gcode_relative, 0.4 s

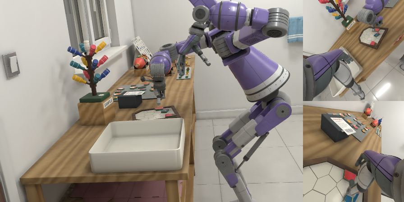R 442 94 41, -1 9 -100, 10 -99 -9, 31, tips 16 15 107, 16 79 108, 6 43 74, -10 40 66. L 231 413 285, -27 18 -94, -94 16 30, 96, tips 15 12 123, 21 -106 124, 4 -106 125, -12 -107 122. Base. Camera 211 1840 560, 15 -95 -27, -99 -12 -11

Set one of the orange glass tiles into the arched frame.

T1 G91 G1 X47.4 Y-59.1 Z56.5 A0.1 B-0.2 C11.6 S30.6
